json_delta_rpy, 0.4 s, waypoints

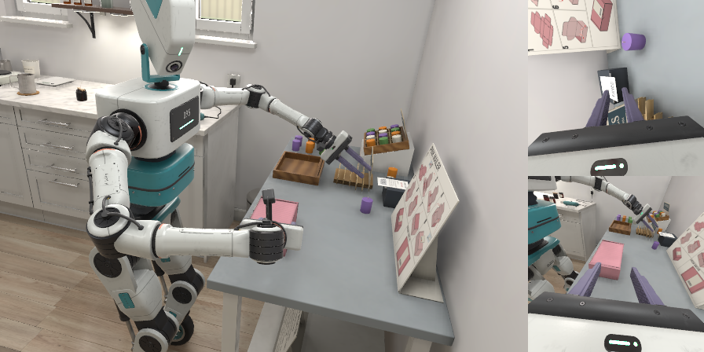R 492 -233 1035, -8 91 -40, 100 9 0, 70. L 713 365 969, 85 -6 -53, -53 -3 -85, 30. Base. Camera 623 -1055 1554, -19 89 -42, 97 24 7

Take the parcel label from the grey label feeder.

{"right": {"position": {"x": 0.0, "y": -0.1, "z": -0.1}}, "left": {"position": {"x": 58.6, "y": 8.0, "z": -26.8}, "rotation": {"roll": 2.2, "pitch": -1.8, "yaw": 2.7}}, "base": {"forward": -0.1, "left": -0.1, "turn_left": 0.0}}
